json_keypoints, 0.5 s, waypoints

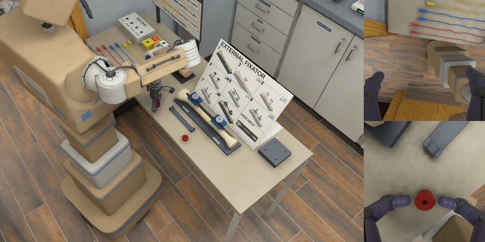R 295 -179 4, 0 0 -100, -87 -49 0, 39, tips 0 -28 130, 0 28 131. L 299 282 326, 0 0 -100, 0 -100 0, 126, tips 0 75 146, 0 -74 147. Base. Camera -338 -888 1215, 43 38 -82, 66 -76 0
{"right": {"points": [295.5, -179.1, 123.7, 321.3, -164.7, 3.7, 269.4, -193.6, 3.8], "thumb": [0.0, -28.1, 129.9], "index": [0.0, 28.0, 130.7]}, "left": {"points": [298.9, 282.3, 446.4, 298.6, 209.4, 326.4, 298.5, 355.5, 326.5], "thumb": [0.0, 74.6, 146.0], "index": [0.0, -74.1, 146.5]}, "base": [0.0, 0.0, 0.000]}

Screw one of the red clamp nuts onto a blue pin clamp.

{"right": {"points": [295.4, -179.3, 121.2, 314.1, -168.8, 1.2, 277.1, -189.4, 1.1], "thumb": [0.0, -20.4, 129.9], "index": [0.0, 17.6, 130.7]}, "left": {"points": [298.8, 282.4, 446.4, 298.5, 209.4, 326.3, 298.5, 355.5, 326.4]}, "base": [0.1, 0.2, 0.000]}
